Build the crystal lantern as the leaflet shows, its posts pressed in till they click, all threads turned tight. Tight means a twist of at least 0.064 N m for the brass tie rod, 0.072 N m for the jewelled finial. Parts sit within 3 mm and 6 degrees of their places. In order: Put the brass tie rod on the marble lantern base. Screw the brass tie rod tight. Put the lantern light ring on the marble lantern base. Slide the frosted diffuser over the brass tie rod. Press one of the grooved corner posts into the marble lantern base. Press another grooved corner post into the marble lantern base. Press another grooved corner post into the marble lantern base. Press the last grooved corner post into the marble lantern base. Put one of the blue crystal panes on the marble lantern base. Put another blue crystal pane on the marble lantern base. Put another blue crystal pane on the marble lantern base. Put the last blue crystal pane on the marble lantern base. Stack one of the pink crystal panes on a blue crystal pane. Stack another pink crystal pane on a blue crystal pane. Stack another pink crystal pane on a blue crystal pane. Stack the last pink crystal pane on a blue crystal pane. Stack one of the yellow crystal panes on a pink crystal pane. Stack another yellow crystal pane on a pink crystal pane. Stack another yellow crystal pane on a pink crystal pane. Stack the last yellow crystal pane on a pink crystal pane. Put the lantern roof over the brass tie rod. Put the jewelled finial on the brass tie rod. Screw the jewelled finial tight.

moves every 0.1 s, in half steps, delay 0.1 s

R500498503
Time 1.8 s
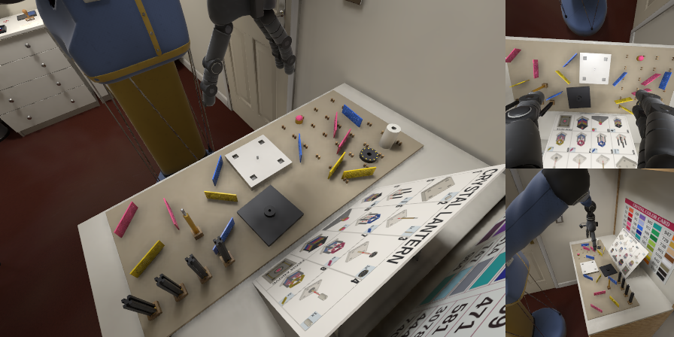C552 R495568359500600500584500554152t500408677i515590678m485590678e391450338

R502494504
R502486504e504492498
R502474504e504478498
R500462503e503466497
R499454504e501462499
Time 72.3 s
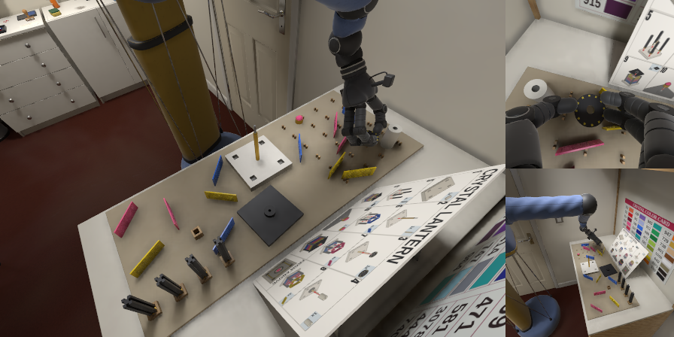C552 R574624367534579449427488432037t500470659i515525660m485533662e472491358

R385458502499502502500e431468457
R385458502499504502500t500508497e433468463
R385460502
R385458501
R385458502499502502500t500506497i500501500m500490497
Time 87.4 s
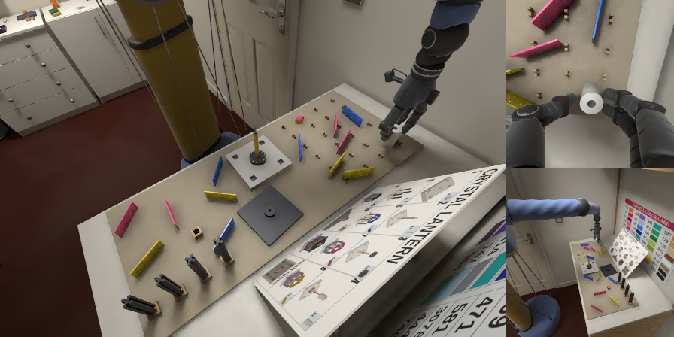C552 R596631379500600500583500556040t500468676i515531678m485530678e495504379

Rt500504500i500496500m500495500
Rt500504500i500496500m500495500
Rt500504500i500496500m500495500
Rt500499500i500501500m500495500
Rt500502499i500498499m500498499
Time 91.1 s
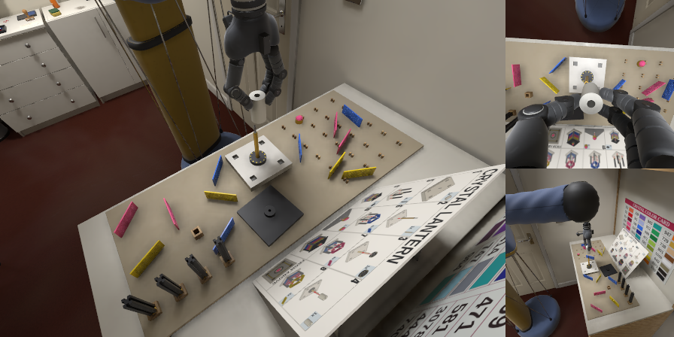C552 R497587368501600500584499555026t500475676i515525678m485522678e401466335

R491516501
R499512504
R500504504
hold
hold
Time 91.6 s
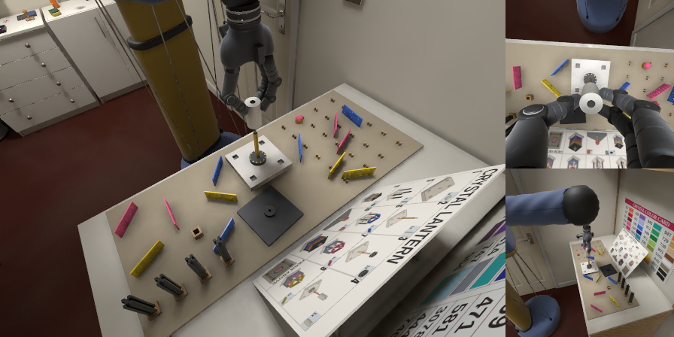C552 R495591368500600501584500555026t500475676i515525678m485522678e399468335

hold
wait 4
R499506502
R499516502498500499500
R499526502
R500528504
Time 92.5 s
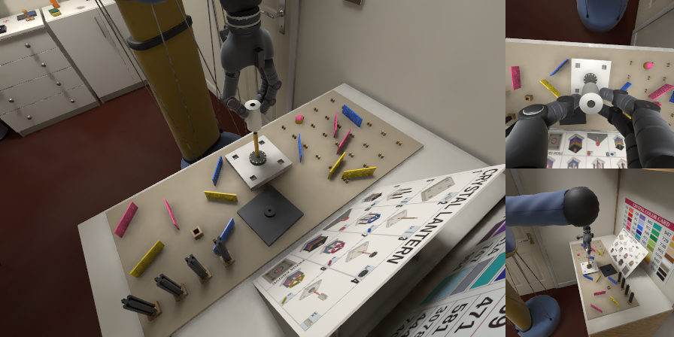C552 R495593368500600500584500555026t500475676i515525678m485522678e400470335

R500524504
R500514504501500498500
R499510504
R499506504
hold
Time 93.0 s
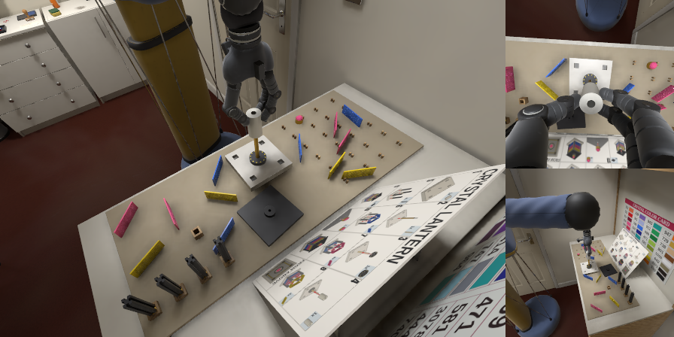C552 R495599368501600500584499555026t500475676i515525678m485522678e400473334

R501498503
hold
hold
R499510504
R499526504e504512500
R499548504e509522499
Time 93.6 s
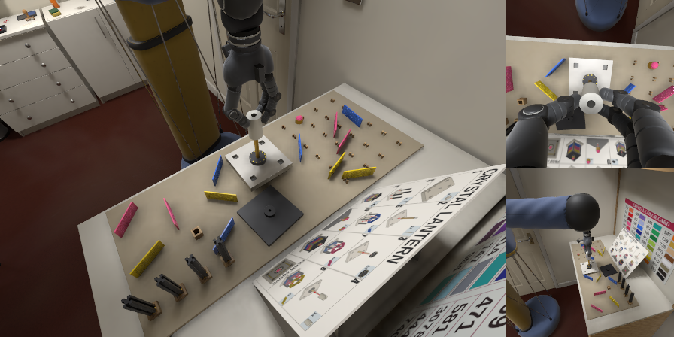C552 R495601368501600500584499555026t500475676i515525678m485522678e400474334

R499562502e515532500
R500568504
R501564503
R499554504
R497536503
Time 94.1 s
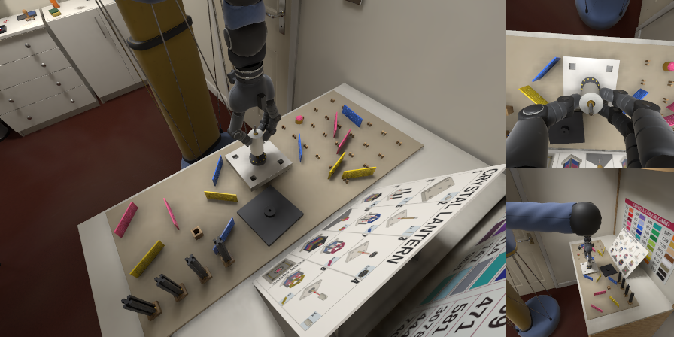C552 R495618367500600500584500555026t500475676i515525678m485522678e405482334

R499524504
R499514504
R500506504
hold
hold
R499500502
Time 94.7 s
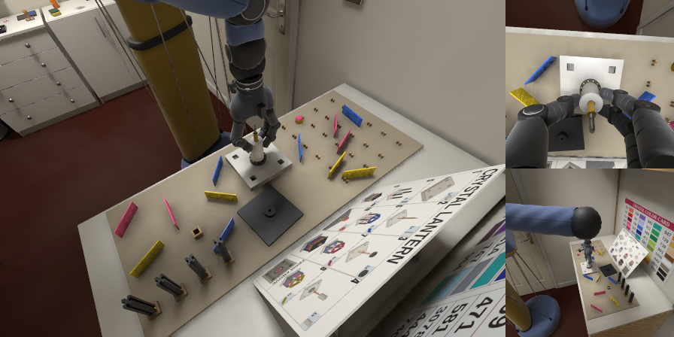C552 R495623368501600500584499555026t500475676i515525678m485522678e406486334

hold
R499498504
R499498504t500510497i500491498m500492497
Rt500503499i500497499m500497499
Rt500499500i500501500m500501500
Rt500498500i500502500m500502500
Rt500497500i500503500m500503500
Rt500496500i500504500m500504500
Rt500494500i500506500m500509500
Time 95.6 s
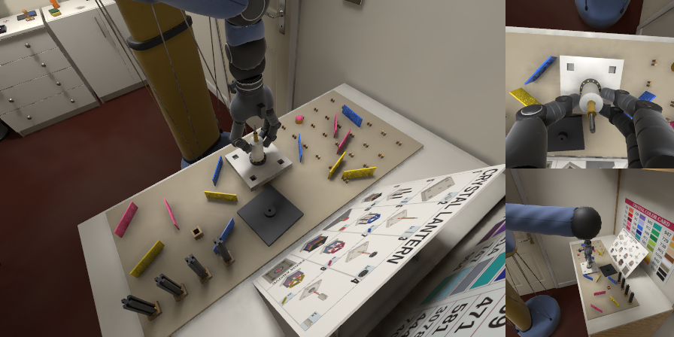C552 R495623368501600500584499555032t500472676i515528678m485525678e405486334

Ri500503500m500507500
Rm500504500
hold
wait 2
R499484502
R499470502
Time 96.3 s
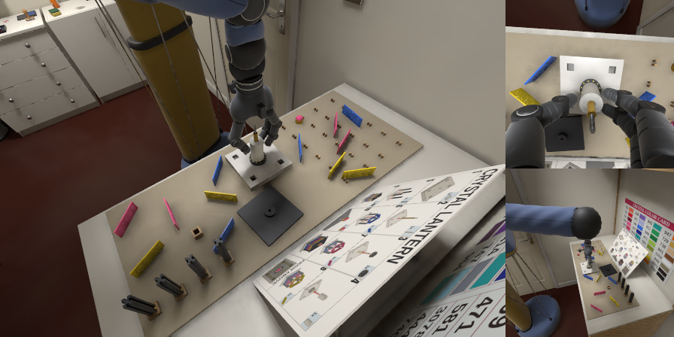C552 R495623368501600500584499555043t500467676i515532678m485532678e405486334

R500450504
R500436504e487464499
R501428503e491456501
R500430500
R500432496499498502500
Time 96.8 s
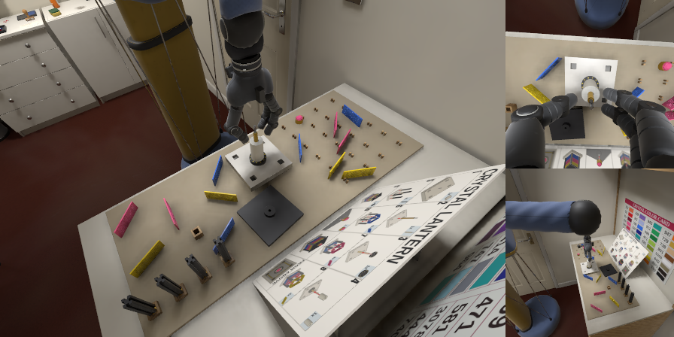C552 R495611368501600500584499555043t500467676i515532678m485532678e403478334

R497434492499494502500t500504500i500496500m500496500
R494434483499492502500i500495500m500495500
R491438473501488503500t500504500m500495500
R488442454502480501500t500504500i500495500m500495500e464472503
R485450436502472501500t500502500i500499500m500498500
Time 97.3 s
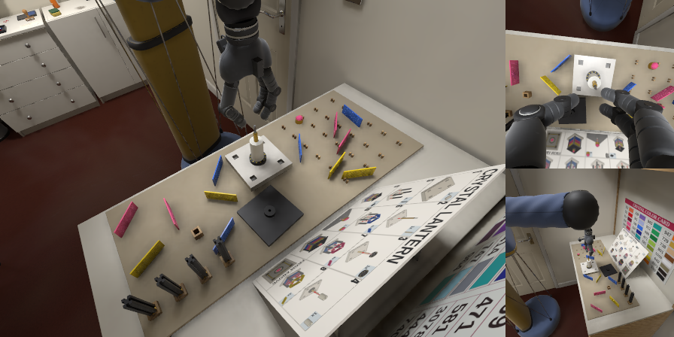C552 R494594363501600500580499560035t500471676i515528678m485528678e397471334

R478466414502466501500t500509497i500493498m500493498
R476484398501460503500t500503499i500498499m500497499
R472502392501456503500t500510497i500492498m500492498e470500501
R474510393502454501500t500499501i500500501m500499500e482498501
R474518393502454501500t500506499i500495499m500495499
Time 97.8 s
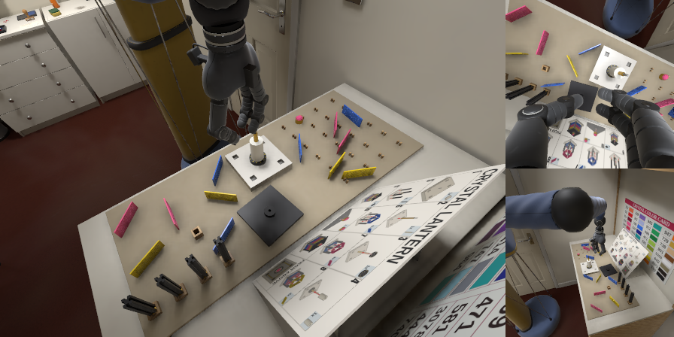C552 R488588340499600503557498582022t500478674i515522677m485521677e386467335

R473526395500456500500t500494503i500504502m500505502
R473536396500458500500t500495502i500503501
R474540399500458500500e516512498
R477542407501460498500m500502500e520514497
R480542416499464497500e527514498
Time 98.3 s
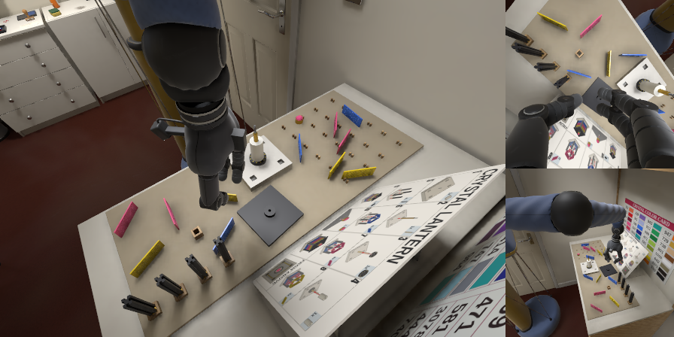C552 R480596311497600506520495598026t500475676i515523678m485524678e386469335

R484540438498474499500e525522497
R489536457498482499500e525524497
R494530478498490499500e516522498
R497520492498494499500e512524498
R498510499e507524499
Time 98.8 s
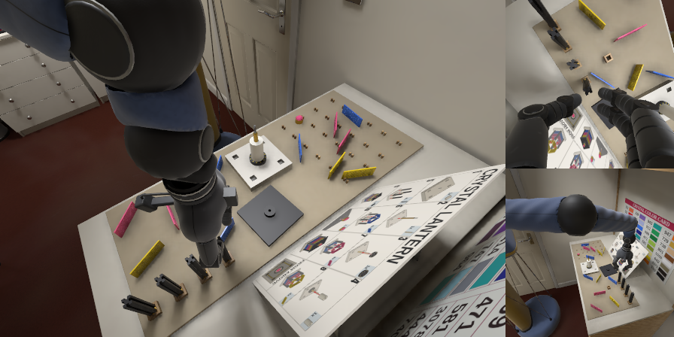C552 R476607295497600507498493600027t500475677i515524678m485524678e390473334

R499504502e501522498
R499502504e503518499
Re509510499
hold
hold
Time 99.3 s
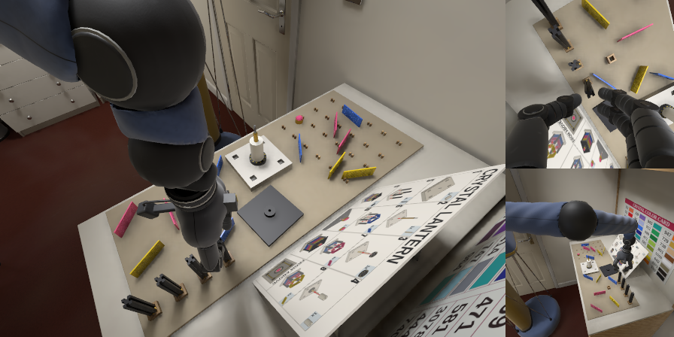C552 R476609295497600506497494600027t500475677i515524678m485524678e390476334

hold
hold
R499508504
R500522506500498500500
R500546506500496500500
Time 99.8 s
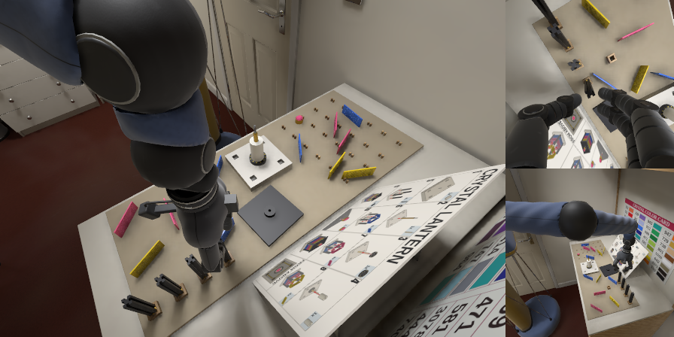C552 R476610295497600506497494600027t500475677i515524678m485524678e390477334

R501562503
R499572502
R499568504t500502500i500498500m500497500
R500554504t500504499i500498499
R499540502t500502500i500498500m500498500
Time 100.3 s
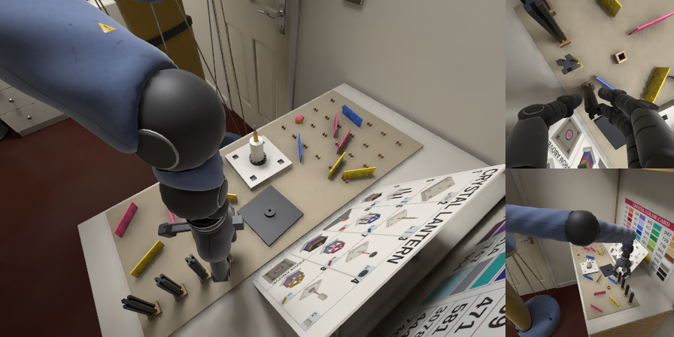C552 R476628295496600507495493600025t500476676i515523678m485523678e395485334

R500526500t500504499i500497499m500497499
R500516500t500500501i500500501m500500501
R501506503m500500501
hold
R501496503t500499500
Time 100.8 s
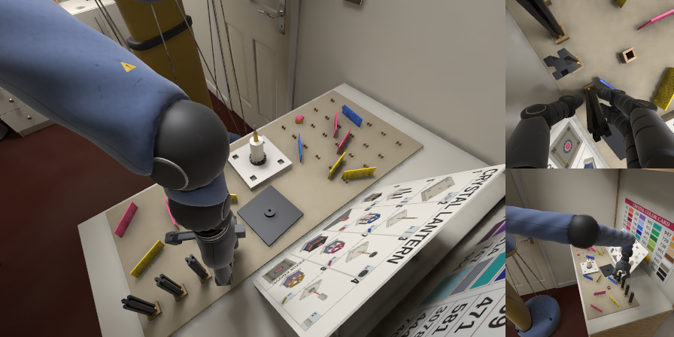C552 R477634294497600506495494600022t500477677i515522678m485522679e397489334

Rt500505500i500495500m500495500
Rt500506500i500494500m500494500
Ri500494500m500493500
Rt500506500i500494500m500493500
Rt500506500i500494500m500493500
Rt500501499i500499499m500493499
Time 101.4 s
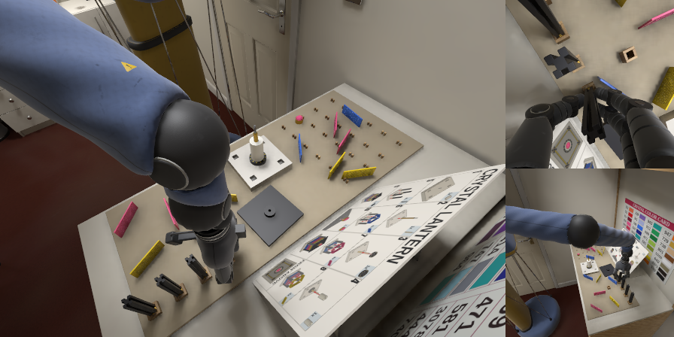C552 R477634294497600506495494600010t500483677i515517679m485515679e397489334

Rt500504498i500496498m500497498
Rt500509496i500491496m500495497
Rt500514494i500487495m500493496
Rt500515494i500485495m500492497
Rt500513494
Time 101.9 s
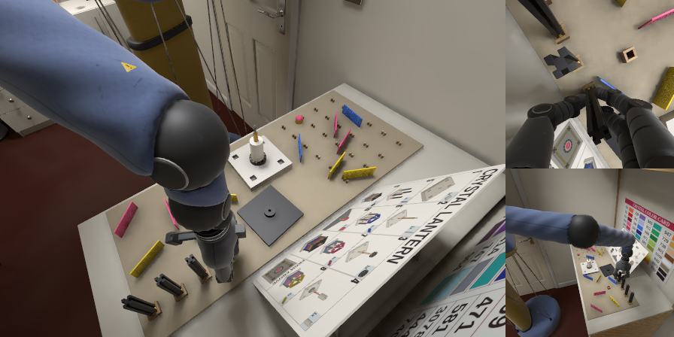C552 R477634294497600506495494600002t500487676i515517679m485506676e397489334

Rt500512495i500484494
hold
Rt500511495
hold
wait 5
R499484502
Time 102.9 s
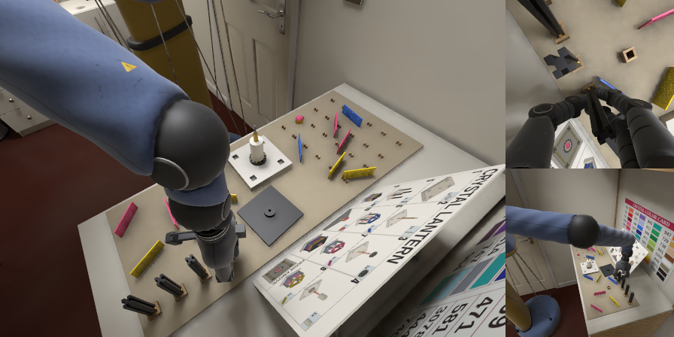C552 R477634294497600506495494600000t500488676i515517679m485502675e397489334

R499470502e504486500
R500456504
R503448510498496499500
R507450526498482499500
R511462548500466500500
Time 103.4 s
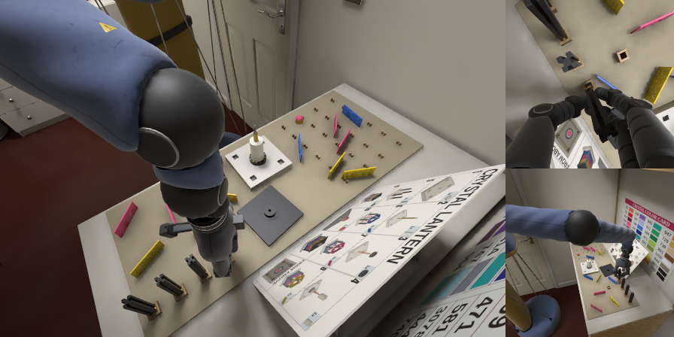C552 R477625295497600505493495600000t500488676i515517679m485502675e394485334

R519476572499448502500
R523484589499436502500i500483493
R525490600499428502500e511506500
R526492603500426500500e515506500
R523496604501424503500e528498500
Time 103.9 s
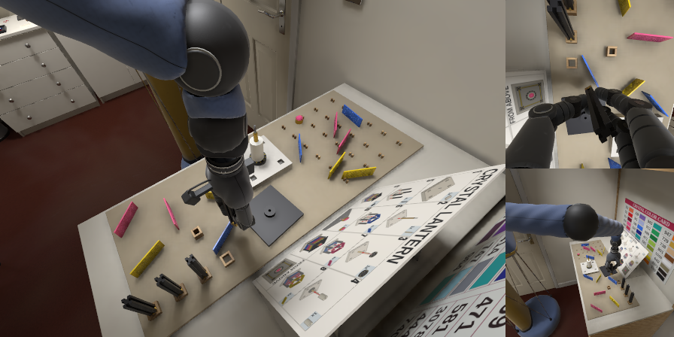C552 R483621316495600502443495582000t500488676i515517679m485502675e395480334

R528492602501424503500e540482501
R525498605503424503500e546496503
R527492599503428503500e536508501
R521500592503434503500e533520503
R518506578501442503500
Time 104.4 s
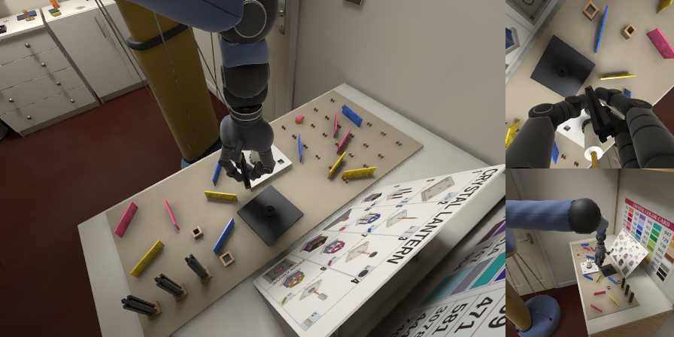C552 R490620342492600498404493527000t500488676i515517679m485502675e403479334

R513516559501458503500
R510522539501474503500
R503528520502488501500
R501520509t500510496i500482493
R499510504500500500500
